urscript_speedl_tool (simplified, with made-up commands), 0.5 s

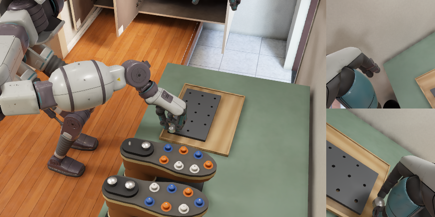R 30 985 949, 1 100 0, 95 -1 -31, 8, tips 21 39 153, 23 78 155, 9 56 78. L 187 706 1304, 0 100 0, -97 0 26, 119, tips 22 14 152, 30 -130 154, 6 -130 154. Base. Camera 1052, 0 69 73, 100 0 0

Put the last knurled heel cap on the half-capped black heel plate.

right: speedl(in_tool([-0.091, -0.028, -0.199, 0.00, -0.01, -0.51]), a=5)
right: rq_move(255)
right: set_thumb([0.000, 0.000, 0.000])
right: set_index([0.000, 0.000, 0.000])
right: set_middle([0.000, 0.000, 0.000])
left: speedl(in_tool([0.000, 0.000, 0.000, 0.00, 0.00, 0.00]), a=5)
left: rq_move(0)
left: set_thumb([0.000, 0.000, 0.000])
left: set_index([0.000, 0.000, 0.000])
left: set_middle([0.000, 0.000, 0.000])
set_base([0.000, 0.000, 0.000])
